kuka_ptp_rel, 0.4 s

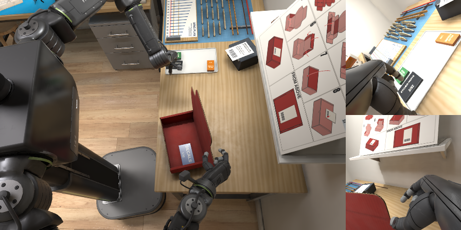R joints 76 66 -105 115 -14 -6 151, 499 -130 1051, 4 82 -57, 99 3 11, 19, tips 13 17 104, 13 61 105, 5 37 62, -8 34 56, -18 33 50. L joints 91 52 -138 110 42 -75 142, 435 356 896, -3 4 -100, -46 -89 -2, 45, tips 13 0 105, 13 -79 105, 5 -36 62, -8 -34 55, -18 -33 50. Torso joints 839. Base. Camera 409 -300 1723, -2 44 -90, 98 -16 -10

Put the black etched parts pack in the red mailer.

R: PTP_REL {A1 0.13, A2 -0.03, A3 -0.10, A4 -0.01, A5 0.05, A6 0.00, A7 0.01}
R: GRIP(19.3)
L: PTP_REL {A1 -13.50, A2 1.92, A3 10.38, A4 -15.81, A5 0.70, A6 6.40, A7 -1.48}
L: GRIP(45.5)
